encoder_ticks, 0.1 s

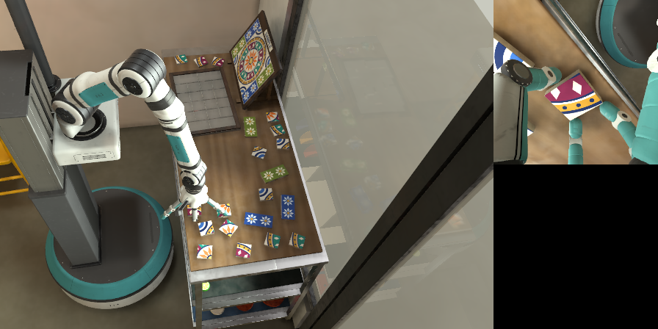R joints 33 40 125 -1 15 -117, 396 -217 25, 0 0 -100, 8 100 0, 64, tips 0 -40 147, 112 -37 129, 24 32 147, -24 32 147, -112 -37 129. Torso joints 745. Base. Camera 313 -1005 1539, 17 52 -83, 98 -18 9
2421,2502,3470,2040,2220,714,64,0,-40,147,112,-37,129,24,32,147,-24,32,147,-112,-37,129,745,0,0,2048

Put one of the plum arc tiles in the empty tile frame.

2420,2506,3469,2040,2216,714,64,0,-40,147,113,-37,129,24,33,146,-24,33,146,-113,-37,129,745,0,0,2048
